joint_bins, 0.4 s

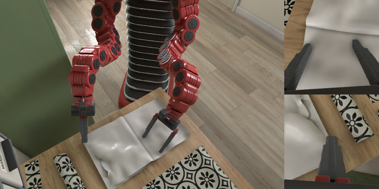R joints 22 17 -25 20 -30 -31 155, 789 -118 872, 66 10 -75, 28 -95 13, 0. L joints 35 11 -30 23 -19 -34 128, 730 138 815, 59 -38 -71, -54 -84 0, 80. Torso joints 545. Camera 1039 149 1595, -56 -11 -82, -19 98 0

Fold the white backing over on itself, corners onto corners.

127 137 132 109 155 149 165 0 128 128 128 128 128 128 128 255 128
